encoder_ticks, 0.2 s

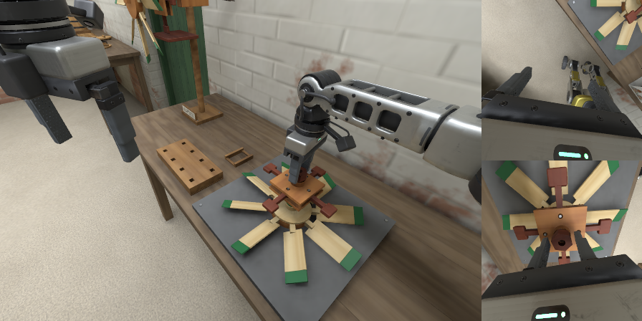R joints 89 -3 -93 49 -88 87 164, 540 25 178, 0 0 -100, -92 38 0, 48. L joints 5 120 23 127 -50 92 -137, 278 294 376, 0 0 -100, 0 -100 0, 110. Torso joints 454. Base. Camera 120 29 538, 73 26 -63, 34 -94 0
3062,2018,987,2605,1042,3038,3913,48,2101,3408,2310,3493,1478,3095,485,110,454,0,0,2048

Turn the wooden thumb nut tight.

3062,2017,988,2605,1041,3039,3831,48,2101,3408,2310,3493,1478,3095,485,110,454,0,0,2048
